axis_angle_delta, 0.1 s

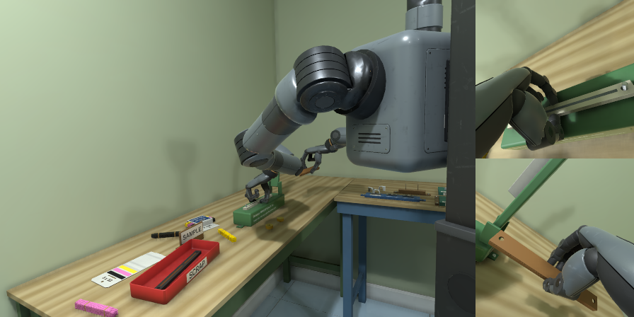R 785 -201 149, 30 19 -93, 80 48 35, 20, tips 16 26 124, 25 62 125, 6 63 125, -14 43 57. L 691 101 51, 2 -3 -100, -58 -81 2, 5, tips 17 -31 107, 25 -60 109, 6 -45 63, -14 -43 56. Camera -396 584 392, 93 -35 -13, -36 -93 -5

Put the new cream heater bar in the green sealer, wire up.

right position: 0.0 0.0 0.0; gripper: 0.5; thumb: 0.1 1.2 -0.3; index: -0.1 -0.7 -0.2; middle: 0.0 -0.4 -0.2; ring: 0.0 0.0 0.0
left position: 0.0 0.0 -0.1; rotation: -0.16 0.95 -0.26 0.1; gripper: 0.0; thumb: 0.1 -0.3 -0.1; index: 0.0 0.4 -0.2; middle: 0.0 0.1 0.1; ring: 0.0 0.0 0.0
